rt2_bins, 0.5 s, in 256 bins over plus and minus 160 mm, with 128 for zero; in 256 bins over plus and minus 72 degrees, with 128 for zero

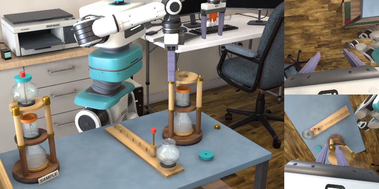R 449 -321 274, 0 0 -100, -35 94 0, 33. L 401 381 258, 0 1 -100, -54 -84 0, 100. Base. Camera 950 -1609 779, -40 83 -39, 90 43 -2

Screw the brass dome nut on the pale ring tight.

0 128 128 127 128 128 122 255 128 128 128 128 128 128 57 128 128 128
